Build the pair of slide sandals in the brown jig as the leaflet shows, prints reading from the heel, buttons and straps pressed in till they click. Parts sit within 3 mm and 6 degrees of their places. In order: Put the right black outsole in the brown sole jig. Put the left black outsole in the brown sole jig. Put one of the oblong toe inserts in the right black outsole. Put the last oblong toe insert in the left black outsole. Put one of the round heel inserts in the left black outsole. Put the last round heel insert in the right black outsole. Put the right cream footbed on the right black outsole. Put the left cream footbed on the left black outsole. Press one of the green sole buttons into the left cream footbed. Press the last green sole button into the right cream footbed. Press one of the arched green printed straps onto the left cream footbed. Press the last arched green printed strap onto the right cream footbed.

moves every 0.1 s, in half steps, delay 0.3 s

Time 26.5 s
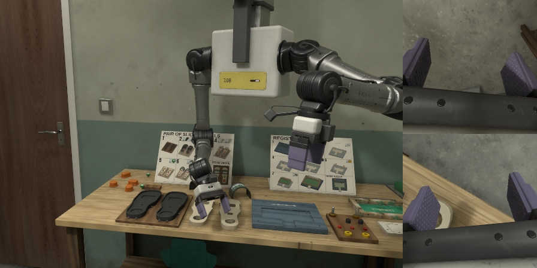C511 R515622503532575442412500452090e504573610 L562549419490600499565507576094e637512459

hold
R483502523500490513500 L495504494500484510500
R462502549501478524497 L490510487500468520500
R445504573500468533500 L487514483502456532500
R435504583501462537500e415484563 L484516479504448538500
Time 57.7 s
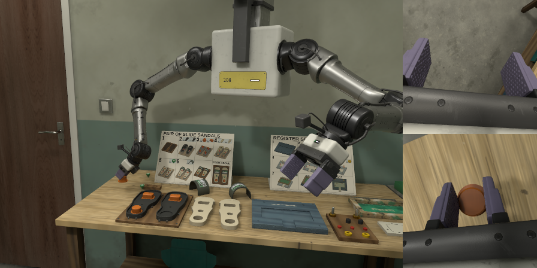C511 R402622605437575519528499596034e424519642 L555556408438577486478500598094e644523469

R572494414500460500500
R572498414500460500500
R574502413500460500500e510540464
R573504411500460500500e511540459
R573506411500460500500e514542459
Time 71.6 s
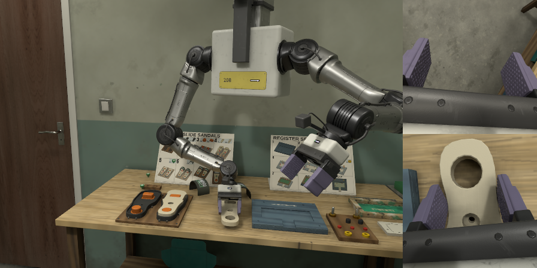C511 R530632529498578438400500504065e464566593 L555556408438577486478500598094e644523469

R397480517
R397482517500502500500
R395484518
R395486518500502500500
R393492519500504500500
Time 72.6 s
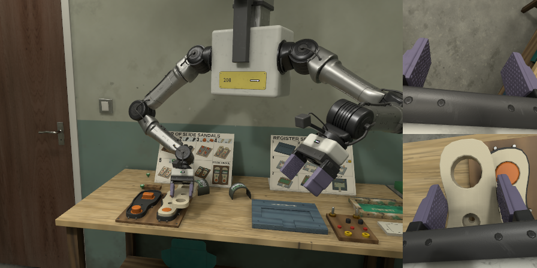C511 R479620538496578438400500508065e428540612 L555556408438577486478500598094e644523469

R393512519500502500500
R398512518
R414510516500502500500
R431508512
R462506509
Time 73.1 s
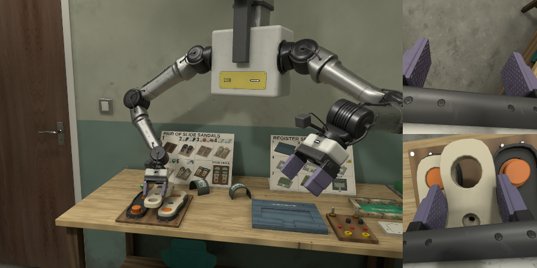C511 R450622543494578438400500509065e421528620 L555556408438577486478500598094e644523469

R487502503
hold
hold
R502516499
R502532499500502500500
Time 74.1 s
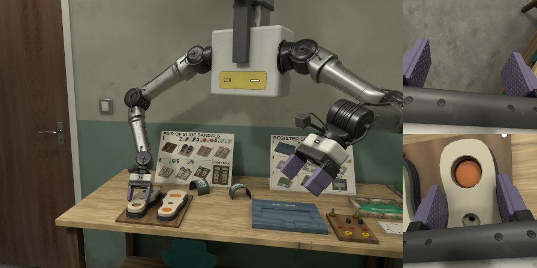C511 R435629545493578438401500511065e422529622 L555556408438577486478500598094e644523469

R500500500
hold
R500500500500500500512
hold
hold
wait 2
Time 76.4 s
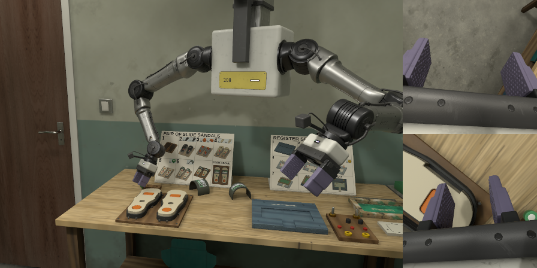C511 R427625590455584470443499582043e423518640 L555556408438577486478500598094e644523469

R485500575496542511500
R491500545498524507500
hold
hold
hold
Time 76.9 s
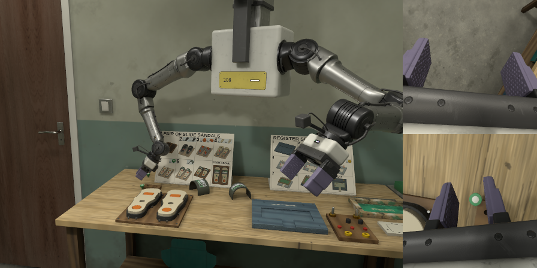C511 R422625615438578493488500599035e426516646 L555556408438577486478500598094e644523469

hold
hold
R504520495e501518489
R508540491
R508550491498500501500
R505546496
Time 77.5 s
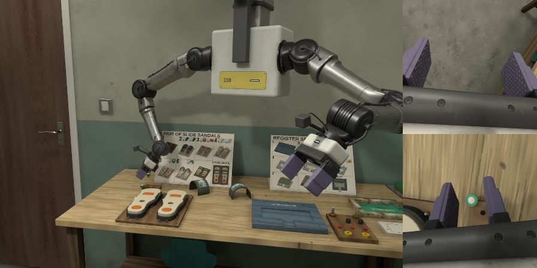C511 R422625616438578493489500599035e426516647 L555556408438577486478500598094e644523469

R501530502
hold
hold
R500498500502500499477
hold
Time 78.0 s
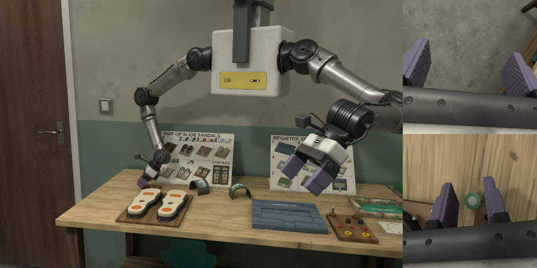C511 R423636614437578493489500599035e429526643 L555556408438577486478500598094e644523469

R499500498500500500500
hold
hold
hold
hold
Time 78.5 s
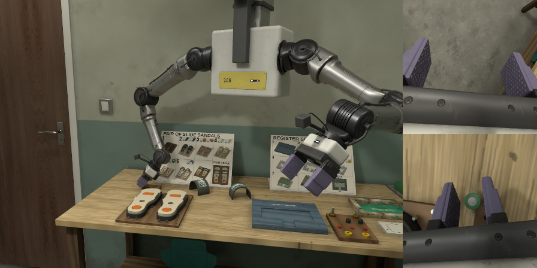C511 R423636614438578493489500599027e429526643 L555556408438577486478500598094e644523469

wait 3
R501476502
R500450497
R503434478
R508436451
R515456421
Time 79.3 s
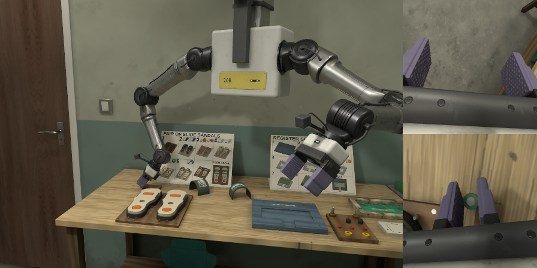C511 R423634614438578493489500599021e428524644 L555556408438577486478500598094e644523469

R518480403
R521494393
R520496391
R520498391
R523498392
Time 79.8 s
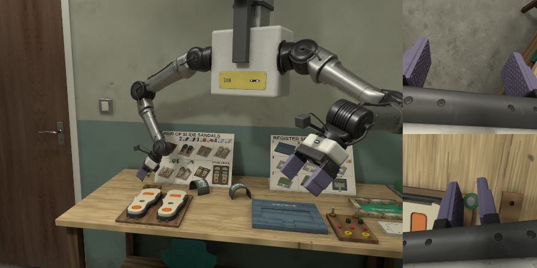C511 R426621600438578493489500599021e425520642 L555556408438577486478500598094e644523469

R523498392e508548435
R521496396
R516496409
R515498431
R508500461
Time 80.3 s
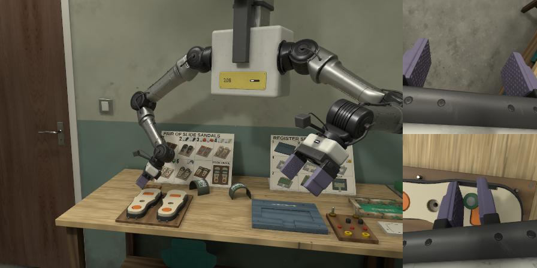C511 R432620571438578493489500599021e427533629 L555556408438577486478500598094e644523469

hold
hold
hold
R500510500
R500520500
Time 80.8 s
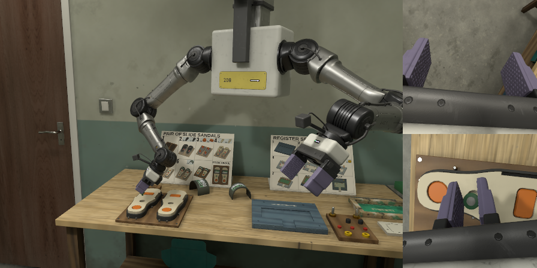C511 R434620555438578493489500599021e429540619 L555556408438577486478500598094e644523469

R500528500
R500532500
R500532500
R501526502
R501514502
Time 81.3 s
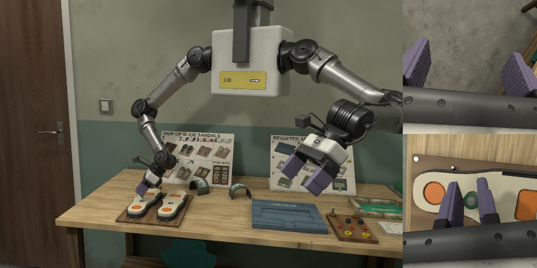C511 R434624555438578493489500599021e431541618 L555556408438577486478500598094e644523469

hold
hold
R500500500
hold
hold
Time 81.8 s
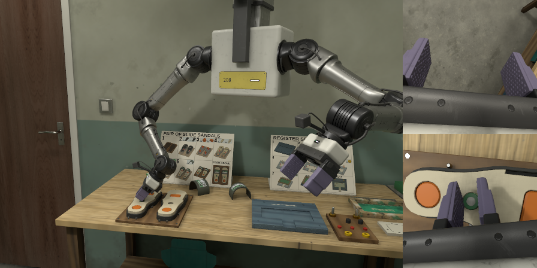C511 R434628555438578493489500599021e433544617 L555556408438577486478500598094e644523469

hold
R500500500500500500512
hold
hold
hold
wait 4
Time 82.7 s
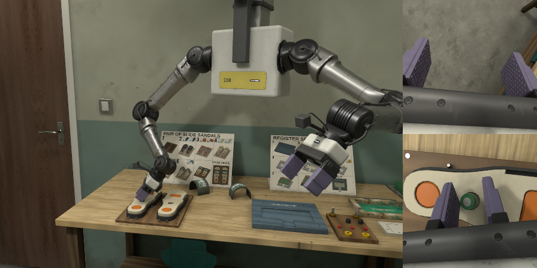C511 R434629556438578493489500599033e432544617 L555556408438577486478500598094e644523469

R499498498
R499496498500500500467
R499496498
hold
hold
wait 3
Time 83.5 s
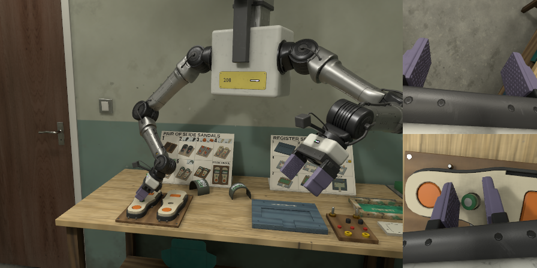C511 R434628555438578493489500599032e432543617 L555556408438577486478500598094e644523469

hold
R500502500
R500508500
R500514500
R500518500
R502522499
hold
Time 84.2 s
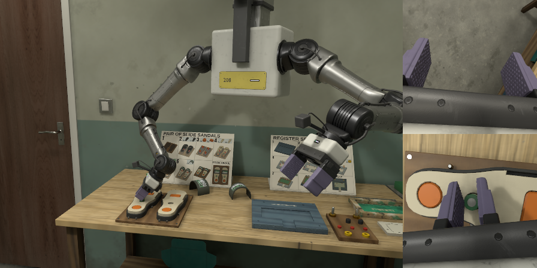C511 R434628555438578493489500599020e432543617 L554556408438577486478500598094e644523469

R500502500 L500500500
hold
hold
hold
hold
R501500502
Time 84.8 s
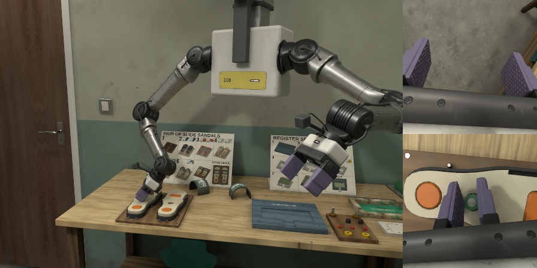C511 R434629555438578493489500599020e433544616 L555557408438577486478500598094e644523469

R501498504
hold
hold
hold
R501500502500500500513
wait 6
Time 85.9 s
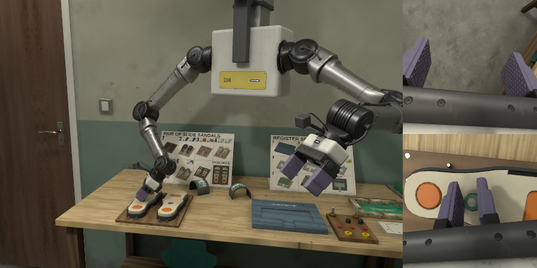C511 R434629555438578493489501599020e433544617 L555556408438577486478500598094e644523469

hold
hold
hold
R499494498
R499490498500500500467
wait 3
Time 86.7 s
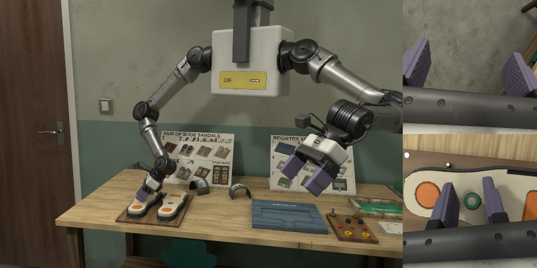C511 R434629556438578493489500599033e433544617 L555557408438577486478500598094e644523469

hold
hold
hold
hold
hold
hold
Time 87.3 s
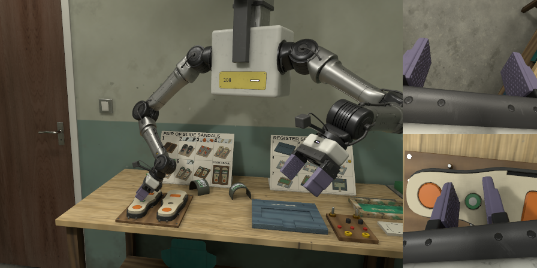C511 R434628555438578493489500599033e432543617 L555557408438577486478500598094e644523469

hold
hold
hold
R500506500
R500514500
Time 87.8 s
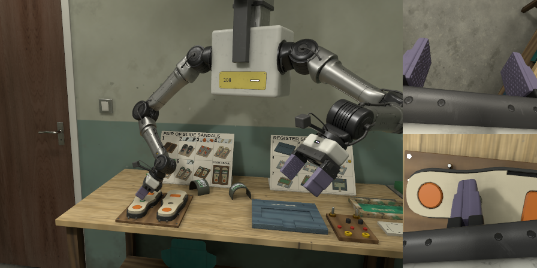C511 R434628555438578493489500599000e432543617 L555557408438577486478500598094e644523469

R501514502
R501510502
R501510502
hold
hold
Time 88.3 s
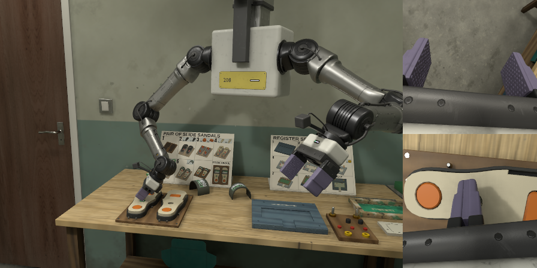C511 R434629555438578493489501599000e433544617 L554556408438577486478500598094e644523469

R501486504502502499500
R498466514500508497510
R489462549495526491508
R486472587492546483511
R486484607491558479500
R487492608493562480515
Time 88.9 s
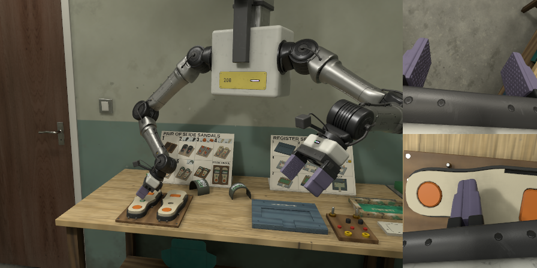C511 R434626556438578494491500600000e432543618 L555557408438577486478500598094e644523469

R486494607497564482500
R486494609499564486505
R486492609503564490500
R489492610504564492505
R489494610505562494500
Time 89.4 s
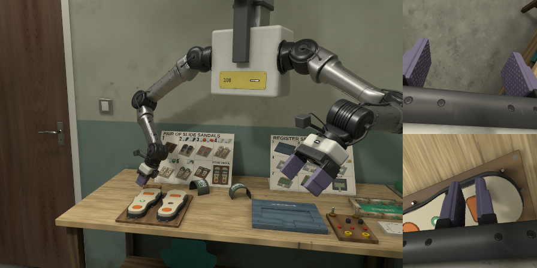C511 R431622583455588517542504591017e428530635 L555556408438577486479500598094e644523469

R489494610508560497505
R489496610512558499500
R490498609513556500500
R495502608512552503500
R497504608512546503503
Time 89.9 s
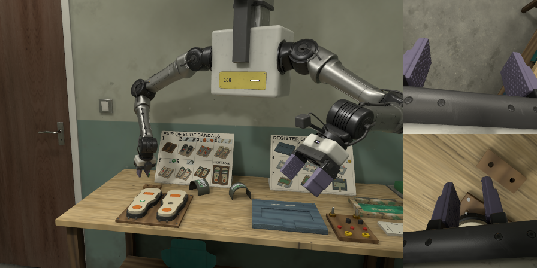C511 R428620612478589540585498552032e425516645 L555557408438577486479500598094e644523469

R499510607512538503500
R499514604512532503500
R502518604512528503500
R504518603511526504500
R504516590510522503500
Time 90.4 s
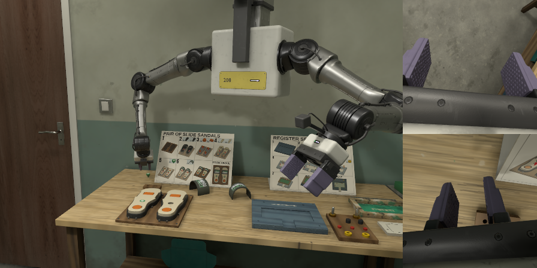C511 R426621642498583555600496509035e424508650 L555557408438577486478500598094e644523469

R502512569507516502500
R501508537504510502500
hold
hold
hold
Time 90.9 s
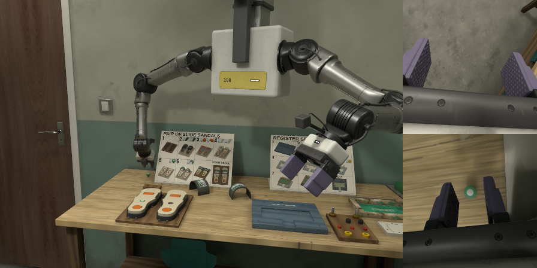C511 R427625666509578562599500486035e427509653 L555557408438577486478500598094e644523469

R496518498500498500500
R492538496
R496550495
R499546498
R499528498
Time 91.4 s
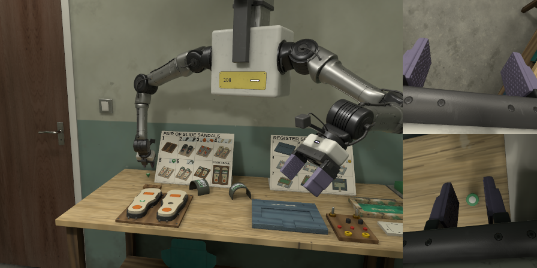C511 R426627668510578562599500485035e427511653 L554557408438577486478500598094e644523469

hold
hold
R501500502500500500477
hold
hold
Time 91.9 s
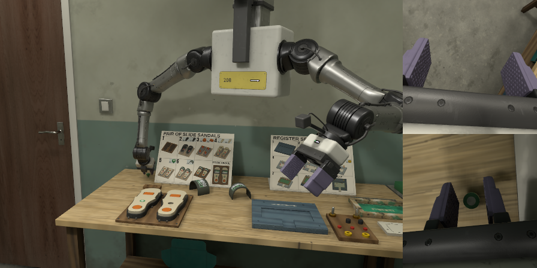C511 R426636667509578562599500485035e431520652 L555557408438577486478500598094e644523469

hold
hold
hold
hold
hold
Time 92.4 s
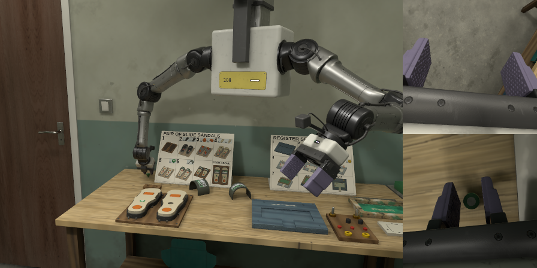C511 R426636667509578562599500485026e431520652 L555557408438577486478500598094e644523469

hold
R500500500500500500490
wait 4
R499476498
R499448498
R498424494500504500500
R503418480500508500500
R512428450500520500500
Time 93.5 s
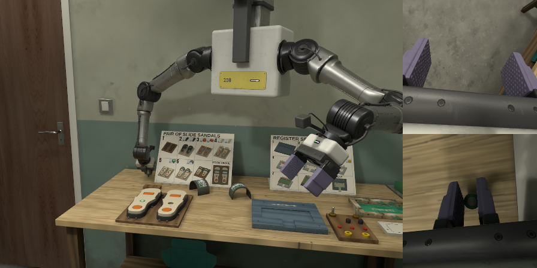C511 R426634667510578562599500485020e431518652 L555557408438577486478500598094e644523469

R519446423500532500500
R523464402499540498500
R525478395500544497500
R527486391500546497500
R530490391500550500500
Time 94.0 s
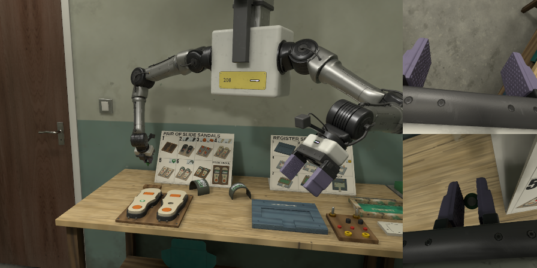C511 R428615658517578560596501472020e423501652 L555557408438577486478500598094e644523469

R533494392500554500500
R538498392500558500500e501530484
R541502393499562498500
R542504397499564498500
R543506401500566500500
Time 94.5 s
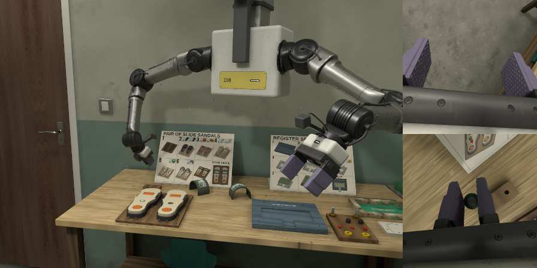C511 R435611629542578547574500433020e423505649 L555557408438577486478500598094e644523469

R542508404500566500500
R542510407498568501500
R543512411498568501500
R542514414498566501500
R541514413500566500500
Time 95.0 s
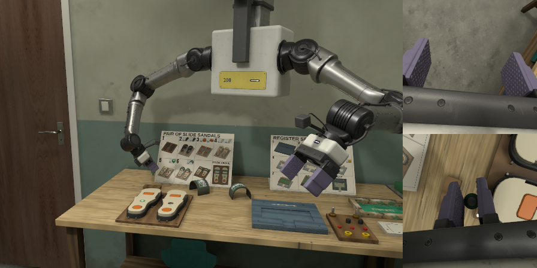C511 R447612601561578516524501403020e424514646 L555557408438577486478500598094e644523469

R540514414500566500500
R538512415498566501500
R537514416498566501500
R538514418498566501500
R538512415498566501500e555566506
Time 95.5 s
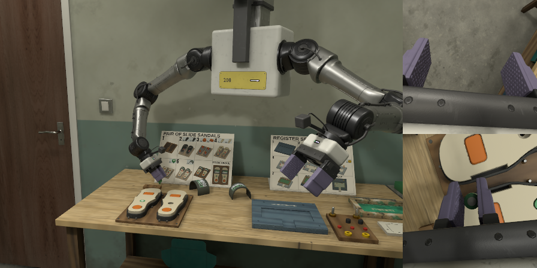C511 R458616577559578478464501407020e429522646 L555557408438577486478500598094e644523469

R538512418498564501500e588584516
R532512430498558501500
R521508446500546503500
R511504471501526502500
R504502492500510500500
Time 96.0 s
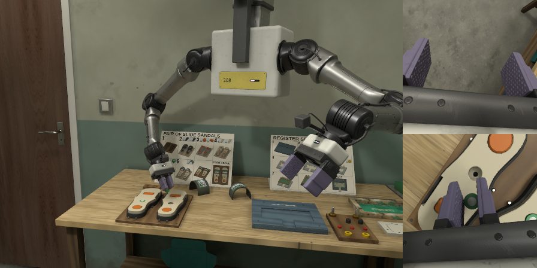C511 R467619555536578448417501444020e441538646 L554557408438577486478500598094e644523469

R498502501
hold
R500504500
R498522501
R498540501500500503500
